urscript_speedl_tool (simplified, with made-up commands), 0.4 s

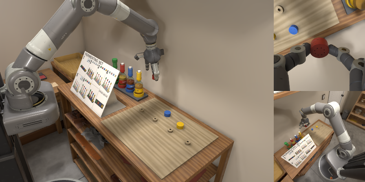R 112 569 1161, 17 98 6, -13 -3 99, 29, tips 0 -27 175, 30 105 172, 0 25 177, -30 100 175. Base. Camera 796, 0 50 86, 100 -1 0

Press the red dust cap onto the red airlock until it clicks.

speedl(in_tool([0.121, 0.194, -0.061, 0.02, 0.00, 0.12]), a=5)
rq_move(231)
set_thumb([0.000, 0.000, 0.000])
set_index([0.000, 0.000, 0.000])
set_middle([0.000, 0.000, 0.000])
set_ring([0.000, 0.000, 0.000])
set_base([0.000, 0.000, 0.000])
